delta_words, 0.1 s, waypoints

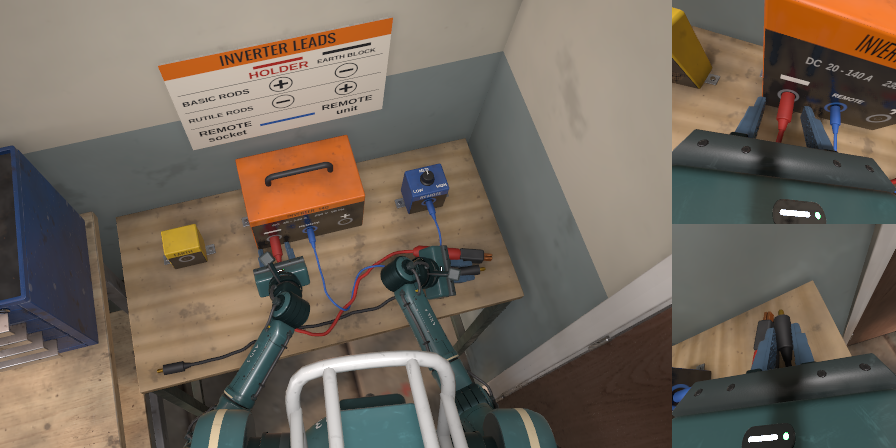R 297 1406 458, 80 56 22, 15 17 -97, 21. L -138 1381 495, -23 57 79, 96 0 28, 50. Base. Camera 1464, 0 93 38, 100 0 0

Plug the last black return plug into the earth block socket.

R near 1 ccw 1 close 21 L left 25 up 30 near 39 ccw 9 B500500500
